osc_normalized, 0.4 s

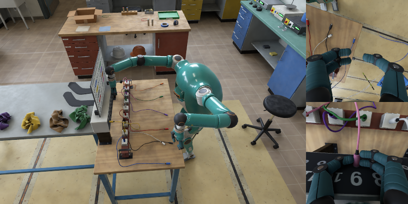R 656 -197 193, -2 1 -100, 15 99 0, 11, tips 0 -15 129, 12 14 131, -12 12 131. L 394 488 270, 0 0 -100, 2 100 0, 24, tips 0 21 129, 12 -20 130, -12 -20 130. Base. Camera 749 1076 1300, -23 -67 -70, -94 33 -1

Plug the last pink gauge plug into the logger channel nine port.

[0.000, 0.000, 0.000, 0.000, 0.000, 0.000, 0.55, 0.000, -0.048, 0.004, 0.000, 0.041, -0.005, 0.000, 0.062, -0.003, 0.000, 0.000, 0.000, 0.000, 0.000, 0.000, 0.62, 0.000, 0.000, 0.000, 0.000, 0.000, 0.000, 0.000, 0.000, 0.000, 0.000, 0.000, 0.000]
